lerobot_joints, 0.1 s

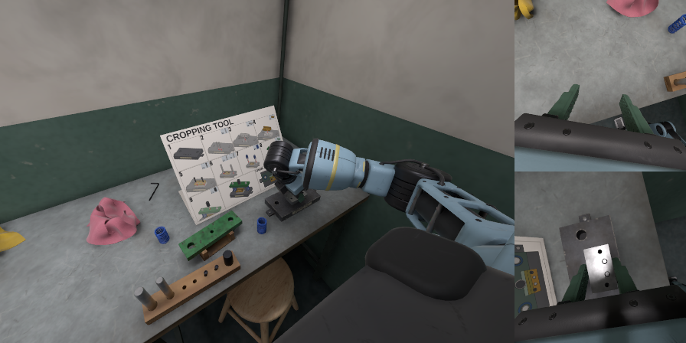R joints 83 52 -66 95 -130 106 126, 514 -415 53, 0 -44 -90, -100 -1 0, 40. L joints 60 74 -35 127 -109 73 20, 461 329 146, 42 -20 -89, -44 -90 0, 68. Torso joints 426. Base. Head -32 39. Camera 176 -46 546, 66 -41 -63, -53 -85 0
{"right_j1.pos": 82.6, "right_j2.pos": 51.8, "right_j3.pos": -65.7, "right_j4.pos": 95.1, "right_j5.pos": -129.7, "right_j6.pos": 106.0, "right_j7.pos": 125.8, "right_grip.pos": 36, "left_j1.pos": 60.1, "left_j2.pos": 74.3, "left_j3.pos": -34.9, "left_j4.pos": 127.1, "left_j5.pos": -108.6, "left_j6.pos": 72.9, "left_j7.pos": 20.0, "left_grip.pos": 62, "t1.pos": 426.3, "forward.pos": 0.0, "left.pos": 0.0, "turn_left.pos": 0.0, "pan.pos": -32.0, "tilt.pos": 39.1}

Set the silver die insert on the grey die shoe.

{"right_j1.pos": 82.2, "right_j2.pos": 51.6, "right_j3.pos": -65.9, "right_j4.pos": 94.8, "right_j5.pos": -130.1, "right_j6.pos": 105.5, "right_j7.pos": 125.8, "right_grip.pos": 27, "left_j1.pos": 60.1, "left_j2.pos": 74.3, "left_j3.pos": -34.9, "left_j4.pos": 127.1, "left_j5.pos": -108.5, "left_j6.pos": 72.8, "left_j7.pos": 20.0, "left_grip.pos": 62, "t1.pos": 426.3, "forward.pos": -0.1, "left.pos": 0.0, "turn_left.pos": 0.0, "pan.pos": -31.9, "tilt.pos": 39.1}
